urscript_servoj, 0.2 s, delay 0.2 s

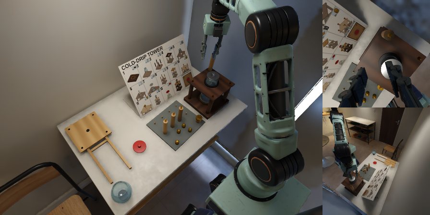R joints 17 31 -22 77 11 73 3, 506 -289 303, 1 -1 -100, -66 -75 0, 40. Torso joints 400. Base. Camera 79 401 914, 45 -41 -80, -67 -75 1
servoj([0.2974, 0.5402, -0.3765, 1.3448, 0.1961, 1.2770, 0.0483])
rq_move(182)
set_torso([0.400])
set_base([0.000, 0.000, 0.0000])

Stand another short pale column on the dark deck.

servoj([0.1470, 0.4245, -0.3610, 1.6473, 0.1607, 1.0875, 0.1747])
set_base([0.000, 0.000, -0.0006])
